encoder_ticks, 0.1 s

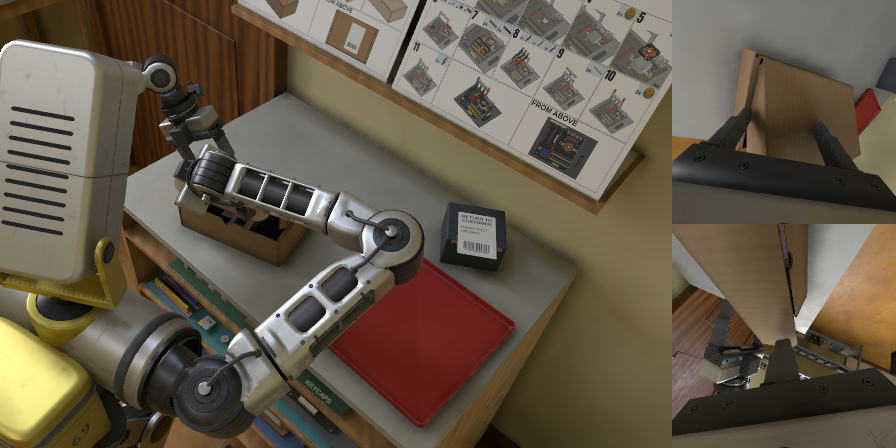R joints 110 24 -90 120 -104 53 3, 384 93 175, 38 62 -69, -84 -7 -53, 0. L joints 101 46 -92 91 117 -74 52, 489 130 122, 4 -48 -88, 14 -87 48, 87. Torso joints 296. Base. Camera -213 -483 929, 63 29 -72, 49 -87 7
3297,2318,1019,3413,861,2648,2083,0,3198,2570,1004,3087,3376,1208,2644,87,296,0,0,2048

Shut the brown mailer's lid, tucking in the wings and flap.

3295,2318,1018,3415,857,2648,2085,0,3195,2572,1004,3088,3375,1211,2642,87,296,0,0,2048
